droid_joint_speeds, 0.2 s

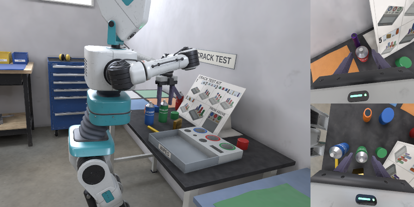R joints 104 -3 -98 85 -75 83 -20, 386 91 112, 0 0 -100, 96 29 0, 74. L joints 112 65 -122 107 -104 42 32, 580 296 103, 58 -19 -79, -30 -95 0, 75. Torso joints 357. Base. Camera -149 -1114 489, 35 89 -28, 94 -35 8

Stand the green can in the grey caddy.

[-0.18, -0.03, -0.17, 0.03, -0.17, -0.19, 0.04, 0.42, -0.19, -0.25, -0.10, -0.25, -0.11, -0.27, 0.12, 0.42, -0.001, 0.000, 0.000, 0.00]
